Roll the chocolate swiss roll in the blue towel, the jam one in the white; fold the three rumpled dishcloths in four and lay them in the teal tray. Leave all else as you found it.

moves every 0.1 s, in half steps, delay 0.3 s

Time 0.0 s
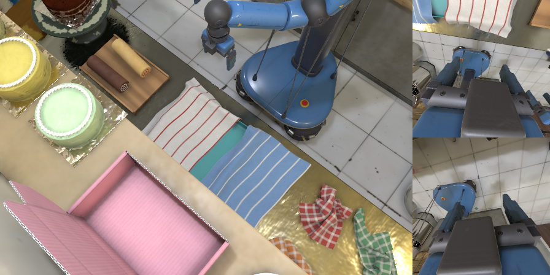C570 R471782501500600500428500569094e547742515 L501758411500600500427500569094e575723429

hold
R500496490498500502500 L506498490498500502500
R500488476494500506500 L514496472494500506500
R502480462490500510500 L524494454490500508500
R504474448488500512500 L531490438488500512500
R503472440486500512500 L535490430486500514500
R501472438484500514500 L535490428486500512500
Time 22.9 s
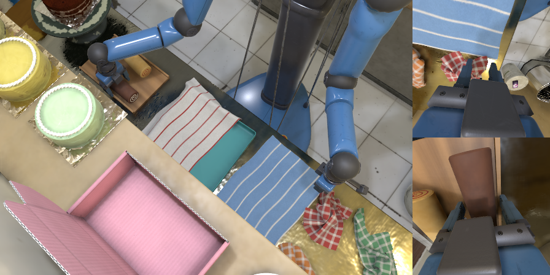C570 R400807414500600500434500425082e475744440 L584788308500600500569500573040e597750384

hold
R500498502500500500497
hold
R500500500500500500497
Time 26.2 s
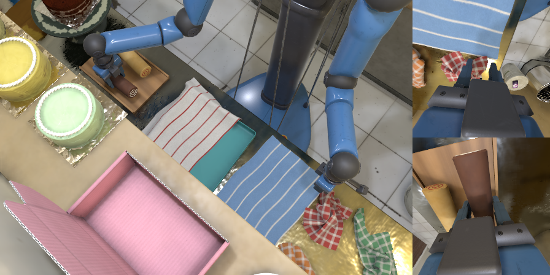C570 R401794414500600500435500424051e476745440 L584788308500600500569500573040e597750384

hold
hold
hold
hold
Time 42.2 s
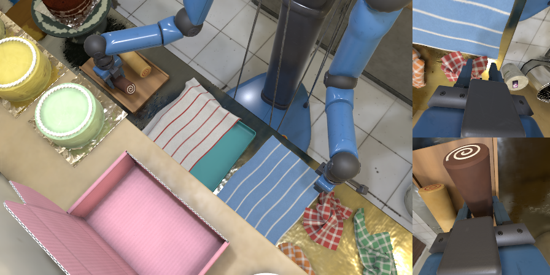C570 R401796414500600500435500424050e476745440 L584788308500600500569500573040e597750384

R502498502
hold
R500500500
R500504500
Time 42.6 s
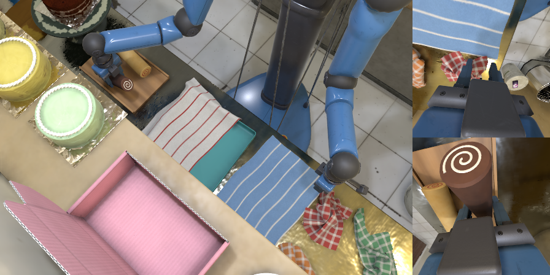C570 R401794414500600500435500424048e476745440 L584788308500600500569500573040e597750384

R500512502
R502520502
R502524502
R500526504
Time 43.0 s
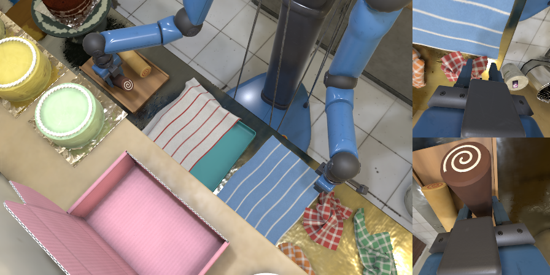C570 R401794414500600500435500424048e476745440 L584788308500600500569500573040e597750384

R500526504
R500524504
R502522504
R500516502
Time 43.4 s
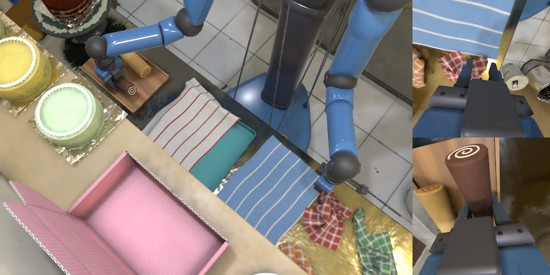C570 R401800414500600500435500424048e477745440 L584788308500600500569500573040e597750384

R500510500
R500504500
hold
hold
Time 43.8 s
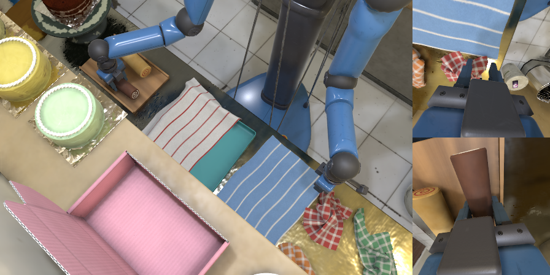C570 R401805415500600500435500424048e477745441 L584788308500600500569500573040e597750384

hold
R500498500500500498520
hold
hold
hold
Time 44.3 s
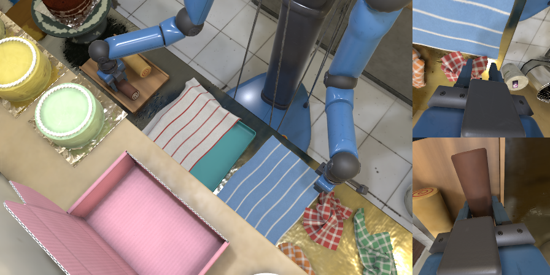C570 R401806415499600500435500424048e477745441 L584788308500600500569500573040e597750384

hold
hold
R500504500
R500512500
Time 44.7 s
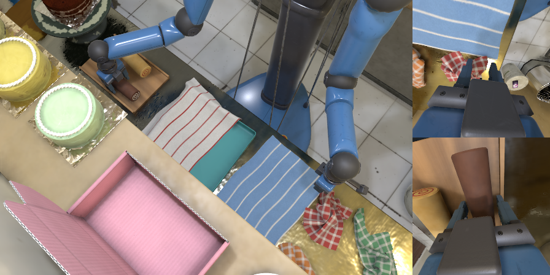C570 R401805415500600500435500424068e477745440 L584788308500600500569500573040e597750384

R502516500
R502518500
R500514500
hold
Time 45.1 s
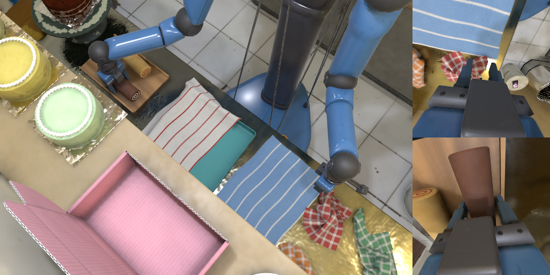C570 R401807415500600500435500424068e476745440 L584788308500600500569500573040e597750384

hold
R498500504
R494500504500500500497
R494500504
hold
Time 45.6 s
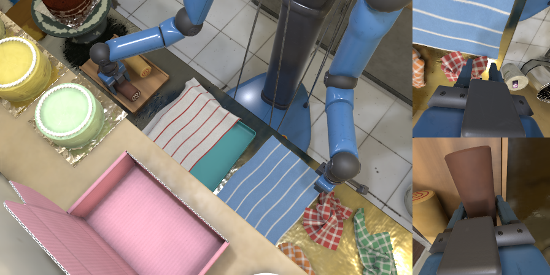C570 R401809415500600500435500424068e476745440 L584788308500600500569500573040e597750384

R500500500500502500496
hold
R500500500500500500497
hold
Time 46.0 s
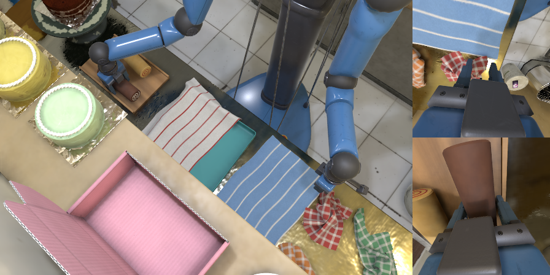C570 R400809416500600500435500424067e476745440 L584788308500600500569500573040e597750384

R500500500500500500497
hold
hold
R500500500500500500497
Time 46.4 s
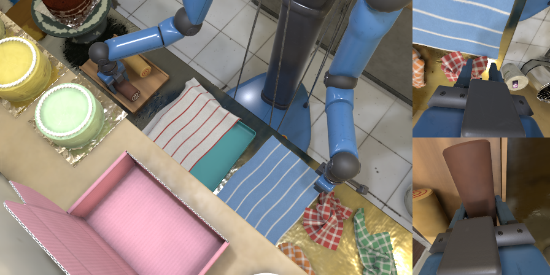C570 R400809416500600500434500425061e476745440 L584788308500600500569500573040e597750384

hold
hold
R500500500500500500497
hold
hold
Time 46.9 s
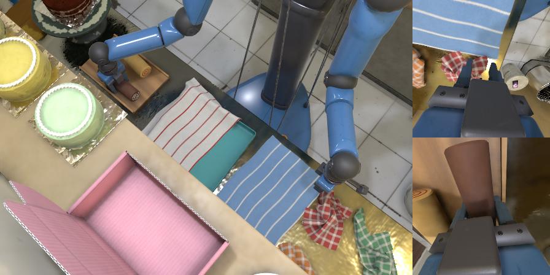C570 R400809416500600500434500425057e476745440 L584788308500600500569500573040e597750384

R500502500500500500497
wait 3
R500500500500500500497
R500500500500500500496
R500500500500500500508
R500500500500500500508
hold
hold
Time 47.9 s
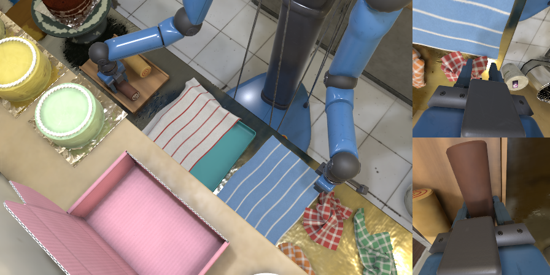C570 R400809416500600500434500425052e476745440 L584788308500600500569500573040e597750384

R500496500
R500492500
R500486500
R500482500
R502480500
R502480502
R500480502
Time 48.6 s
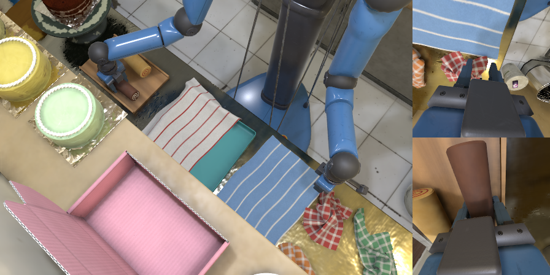C570 R400808416500600500434500425052e476745440 L584788308500600500569500573040e597750384

R500482500
R500484500
R500484500
R500486500
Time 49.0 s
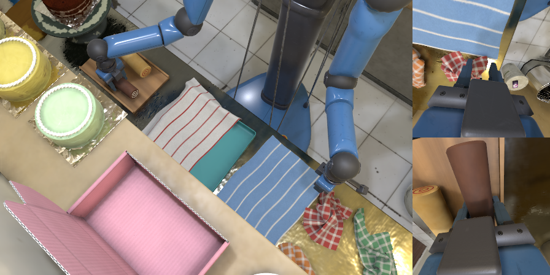C570 R400804416500600500434500425052e476745441 L584788308500600500569500573040e597750384

R500490500
hold
hold
hold
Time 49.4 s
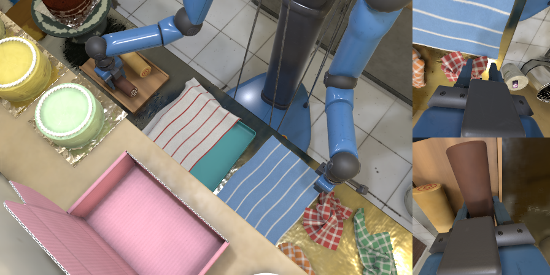C570 R400801416500600500434500425052e476745441 L584788308500600500569500573040e597750384

R510480496 L502500500
R520462490 L504500498
R530456482 L506500498
R540456476 L506500498
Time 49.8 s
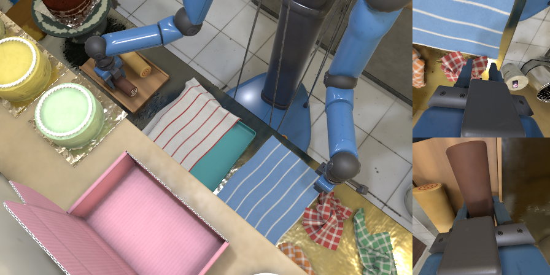C570 R400800416500600500434500425052e476745441 L584788308500600500569500573040e597750384

R548468470498500502500 L504500498
R554482466 L504500498
R560490461498500502500 L506500498
R562492459496500502500 L506500496
